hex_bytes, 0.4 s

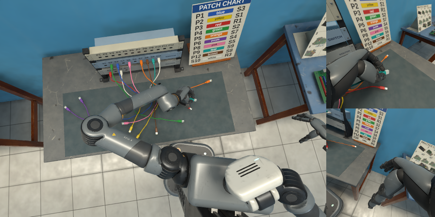R 673 972 107, -30 95 -4, -7 2 100, 96, tips 17 -13 122, 29 106 123, 6 107 125, -18 107 121. L 150 1030 278, 52 83 -19, -20 -10 -98, 5, tips 17 -37 123, 25 -58 124, 6 -59 125, -14 -43 57. Base. Camera 1196, 0 98 21, 100 0 0

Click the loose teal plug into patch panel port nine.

8008008008008008000008008008008008008008008008008008008008497664308489B8329FFF800800800800800800800800800800800800800800800
